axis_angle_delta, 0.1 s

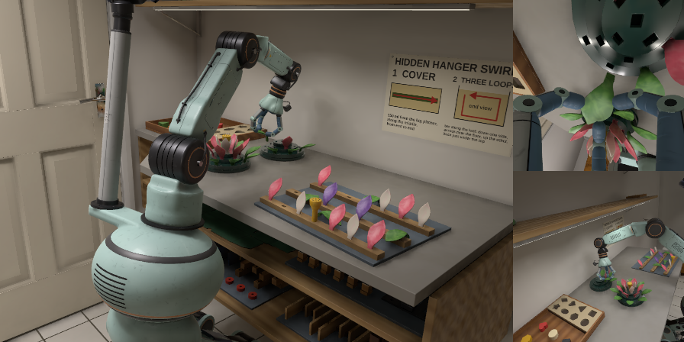R 514 139 97, -21 30 -93, -67 -74 -9, 39, tips 0 -28 133, 24 14 133, -23 14 133. Base. Camera -830 -818 499, 77 55 -32, 59 -81 2

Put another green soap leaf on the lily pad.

position: 0.2 0.4 -1.5; rotation: 0.65 -0.25 -0.72 0.5; gripper: 2.4; thumb: 0.0 0.5 -0.3; index: -0.3 -0.5 -0.2; middle: 0.2 -0.3 -0.2
base: 0.0 0.0 0.0
